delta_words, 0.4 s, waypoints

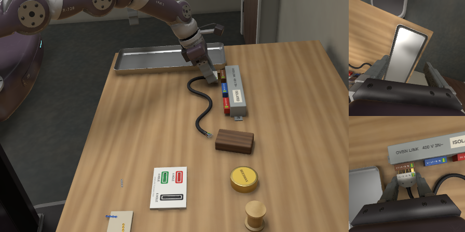R 58 620 981, 39 92 -2, -3 -1 -100, 47. L -176 467 1133, 0 100 0, -13 0 99, 94. Camera 1453, -6 62 78, 100 9 0

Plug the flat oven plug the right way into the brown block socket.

R right 12 up 2 near 2 tipaway 0 close 10 L near 1 tipaway 0
